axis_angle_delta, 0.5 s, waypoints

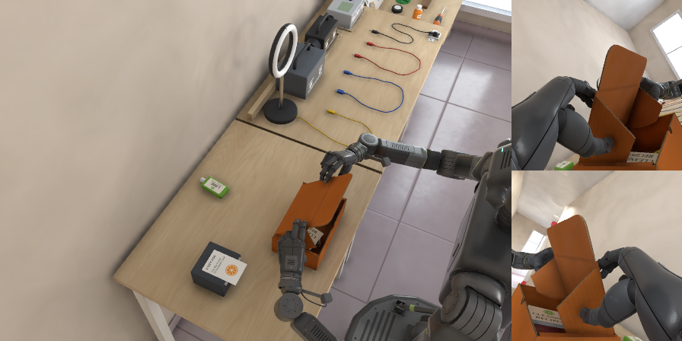R 479 -115 156, 19 89 -41, 27 36 89, 58, tips 15 10 124, 24 84 125, 6 83 125, -10 40 66, -22 39 60. L 476 99 156, 21 -89 -41, -29 35 -89, 59, tips 15 -10 124, 23 -84 125, 7 -84 125, -10 -40 66, -21 -39 59. Base. Camera 252 777 1347, 30 -55 -78, -88 -47 -1

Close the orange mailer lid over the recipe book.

right position: -0.9 -0.6 -0.4; rotation: -0.92 0.38 -0.09 7.4; gripper: 5.8; thumb: 0.0 0.0 0.0; index: 0.0 -0.1 0.1; middle: 0.0 0.0 0.0; ring: 0.0 0.0 0.0; little: 0.0 0.1 0.0
left position: -0.9 0.5 -0.5; rotation: 0.92 0.38 0.11 7.8; gripper: 5.7; thumb: 0.1 -0.1 0.0; index: 0.1 0.3 0.0; middle: 0.0 0.0 0.0; ring: 0.0 0.0 -0.1; little: 0.0 0.0 0.0
base: 0.0 0.0 0.0
